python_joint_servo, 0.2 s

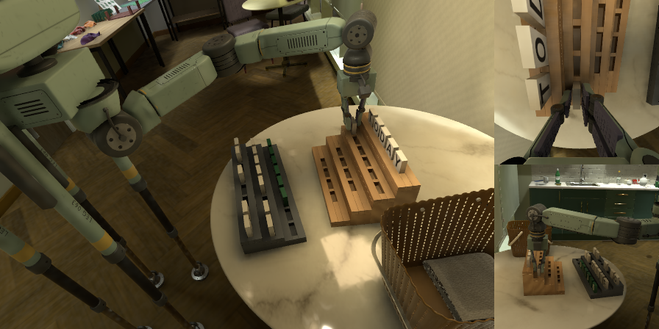R joints -41 98 87 69 84 95 66, 850 70 877, 0 0 -100, -100 8 0, 17. Torso joints 618. Base. Camera 596 -577 1346, -9 75 -65, 98 -6 -19
arm.servo_j([-0.718, 1.706, 1.526, 1.201, 1.459, 1.660, 1.156])
arm.gripper.move(0.017)
torso.move(0.618)
base.move(0.000, 0.000, 0.000)

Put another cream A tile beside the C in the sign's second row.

arm.servo_j([-0.717, 1.714, 1.521, 1.196, 1.453, 1.668, 1.158])
arm.gripper.move(0.026)
